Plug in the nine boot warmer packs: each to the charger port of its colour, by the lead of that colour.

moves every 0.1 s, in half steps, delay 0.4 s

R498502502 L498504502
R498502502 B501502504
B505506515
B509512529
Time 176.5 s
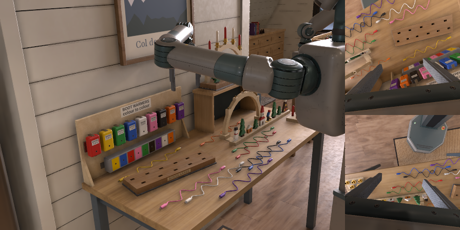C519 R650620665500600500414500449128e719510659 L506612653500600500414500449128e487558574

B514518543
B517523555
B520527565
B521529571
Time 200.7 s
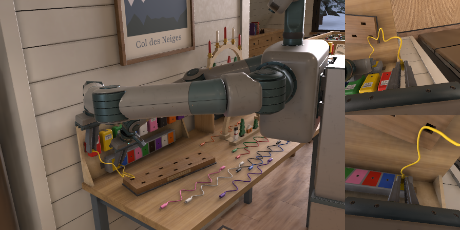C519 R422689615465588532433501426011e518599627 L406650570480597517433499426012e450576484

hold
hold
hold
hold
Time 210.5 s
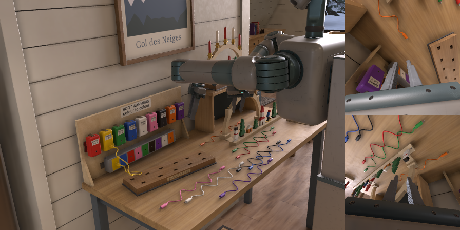C519 R573656690500587550400500500026e626572715 L511662687475597492530500405027e501583613

hold
hold
hold
hold
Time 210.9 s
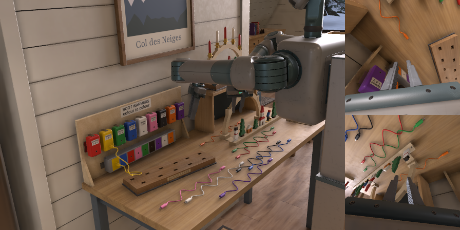C519 R575656691500587550400500500026e627572716 L513662688475596492530500405027e502583614

hold
R510500497500504500500 L508516497500492500500
R525498495500508500500 L519530495500482500500
R539494495500512500500 L533548493500470500500
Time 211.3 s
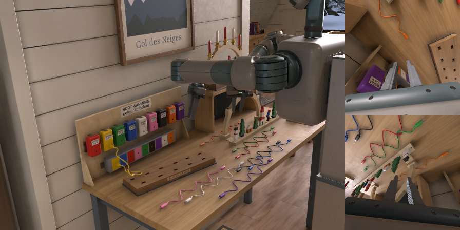C519 R574656691500587550400500500026e627572715 L512662688475597492530500405027e501583613

R551492495500516500500 L544560492500462500500
R559490496500520500500 L550570491500456500500
R561490495500522500500e535480507 L552576491500454500500
R551494493500520498500e525472506 L544574492500454500500
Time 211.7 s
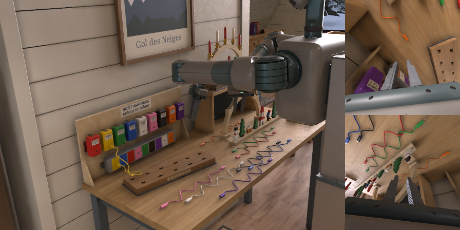C519 R578656690502587550400500504026e628572716 L515666687476596490538500408027e503586615

R539500493500516498500e518474503 L533572495502458500500
R525510493500512498500e516488504 L519566497502462500500
R512518498500510498500e512498504 L508560499502470500500
R504522499e513508506 L502552500500478498500
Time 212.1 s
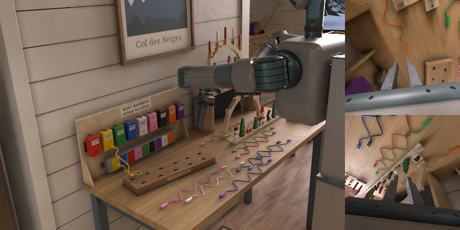C519 R588654690507587549401499515026e633570717 L524678686479596483561500421027e510595618

R500520500e512510504 L500544498500486498500
R498514500 L496528499
R496508499500500500500
L498506500
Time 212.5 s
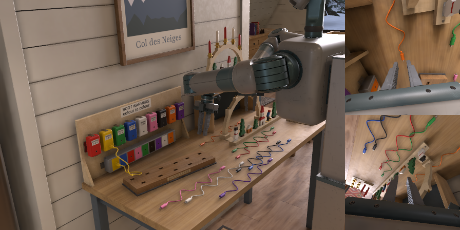C519 R592656689511587549402500521026e632569717 L527688686483597480576500435027e515602619

hold
hold
hold
hold
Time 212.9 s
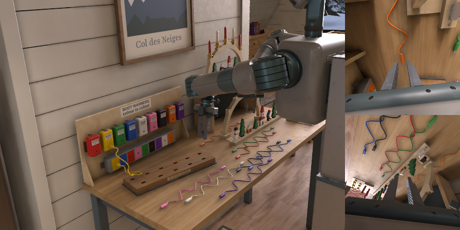C519 R592657689511587549402500522026e632570717 L527691686484597480578500437027e516603620

hold
R494502497 L496502497
L497502495
hold
L496504497
hold
R498502500
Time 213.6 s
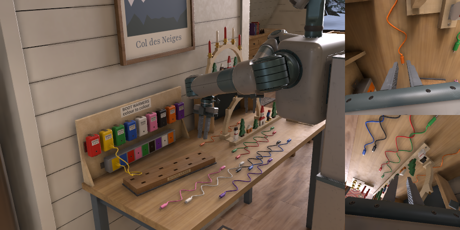C519 R591657689511587549402500522026e632570717 L527691685484597480578500437027e516603619

hold
L498510500
L498524500500502500500
L498538500
L498546500
L500544500
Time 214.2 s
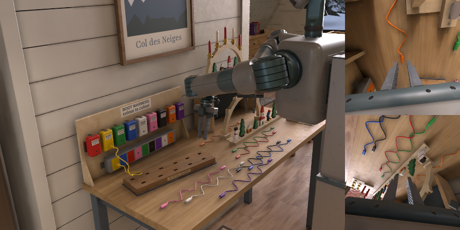C519 R591657689511587549402500522026e632570717 L526691685484597480578500437027e516603619

L500536500
L498524500
L496514499
hold
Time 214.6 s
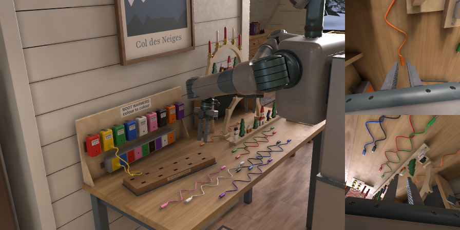C519 R591657689511587549402500522026e632570717 L526697685484597480577500436027e519607620

hold
hold
hold
L498504500500500500474
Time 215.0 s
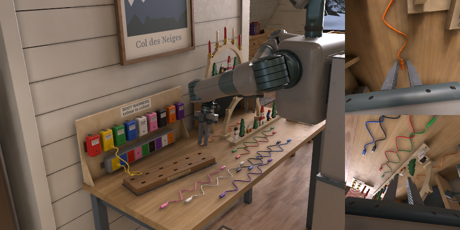C519 R591657688511587549402500522026e632570717 L527701685484597480577500436027e520608620

hold
hold
hold
hold
hold
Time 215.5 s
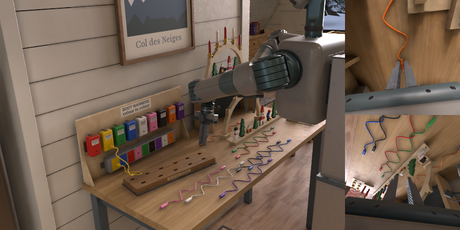C519 R591657688511587549402500522026e632570717 L526701685484597480577500436012e520608620

R482508501500502500500 L490486488
R464514501500504500500 L479468477
R445522502500506500500 L456452457
R435526503500506500500 L438448437
R427530504500508500500 L423458418498502500500
R421534505500510500500 L414470409
R417538504500512500500 L409486402
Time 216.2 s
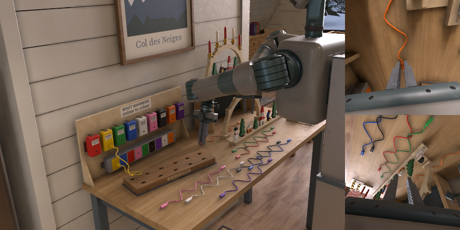C519 R587659689512587549403500524026e628572716 L524696682483597481577501436012e513606616

R416540506500512500500 L405494400
R417540504500514502500 L405498398
R417540502500516502500 L405500398498502498500
R419544501500518502500 L407496400
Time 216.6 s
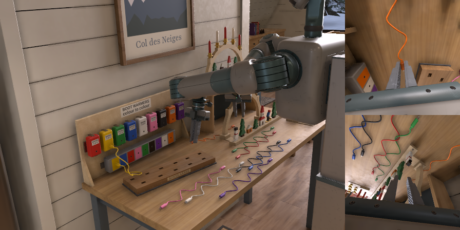C519 R574664690515587548404501529026e618576712 L510690667483597481576501435012e495601603

R419546501502520500500 L407492400
R417546502502522500500 L407484400500502500500
R415544502502524502500 L407480400
R415538500500524502500 L407476400
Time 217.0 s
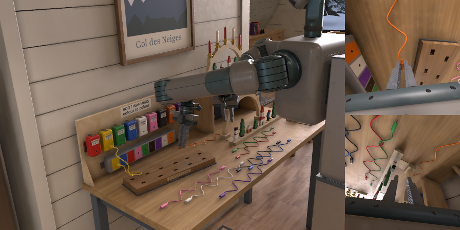C519 R560671690520587546408501538026e608581707 L494689650483597481576500435012e482598585

R417532498500522502500 L409476402
R419524499500520502500 L412476407
R423520499502520502500 L421478416
R431526500502518502500 L442484439
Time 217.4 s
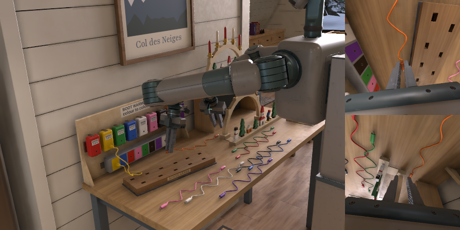C519 R546678690526587543414501551026e596588698 L478685633483597481575500434012e472594567

R443536500500516500500 L465492463
R462542499500512500500 L484498484
R480540499
R492528501
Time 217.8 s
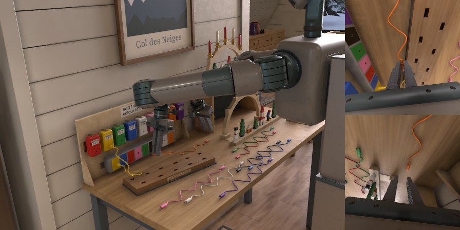C519 R533682690531587539421500562026e586593688 L465681618483597481575500434012e467590551

hold
hold
hold
R499522496
